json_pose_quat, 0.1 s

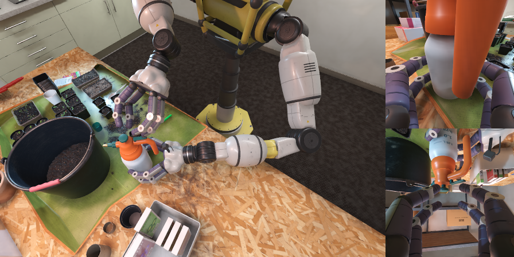R 864 285 307, 78 30 -55, -36 93 0, 53, tips 29 -38 235, 29 40 237, -29 38 234, -29 -38 235. L 919 280 61, 79 -59 -19, -60 -80 0, 100, tips 30 64 234, 29 -61 234, -29 -64 234, -29 66 234. Camera 925 783 896, -32 -48 -82, -79 62 -5
{"right": {"position": [0.864, 0.285, 0.307], "rotation": [0.468, -0.160, 0.865, 0.088], "gripper": 0.053, "thumb": [0.029, -0.038, 0.235], "index": [0.029, 0.040, 0.237], "middle": [-0.029, 0.038, 0.234], "ring": [-0.029, -0.038, 0.235]}, "left": {"position": [0.919, 0.280, 0.061], "rotation": [0.200, 0.733, -0.244, 0.603], "gripper": 0.100, "thumb": [0.030, 0.064, 0.234], "index": [0.029, -0.061, 0.234], "middle": [-0.029, -0.064, 0.234], "ring": [-0.029, 0.066, 0.234]}}

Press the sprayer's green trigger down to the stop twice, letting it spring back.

{"right": {"position": [0.863, 0.284, 0.308], "rotation": [0.470, -0.161, 0.864, 0.084], "gripper": 0.052, "thumb": [0.029, -0.039, 0.235], "index": [0.029, 0.039, 0.235]}, "left": {"rotation": [0.200, 0.732, -0.244, 0.604], "gripper": 0.085, "thumb": [0.030, 0.040, 0.231], "index": [0.029, -0.024, 0.227], "middle": [-0.029, -0.027, 0.228], "ring": [-0.029, 0.030, 0.229]}}
